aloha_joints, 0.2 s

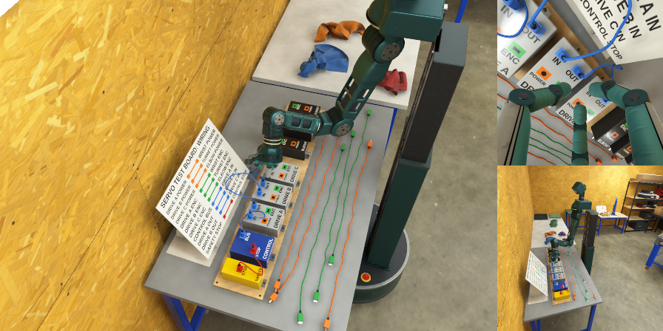R joints -34 13 106 31 -101 113, 394 254 180, 18 -6 -98, 32 -94 11, 28, tips 0 -22 152, 19 11 152, -19 11 152. Torso joints 825. Base. Camera 43 1266 1556, 24 -58 -78, -94 -32 -5
[-0.598, 0.231, 1.858, 0.535, -1.756, 1.973, 0.19, 0.000, -0.022, 0.152, 0.019, 0.011, 0.152, -0.019, 0.011, 0.152, 0.825, 0.000, 0.000, 0.000]

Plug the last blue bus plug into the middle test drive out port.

[-0.537, 0.251, 1.807, 0.580, -1.680, 2.130, 0.19, 0.000, -0.022, 0.152, 0.020, 0.011, 0.153, -0.019, 0.011, 0.152, 0.825, 0.000, 0.000, 0.000]
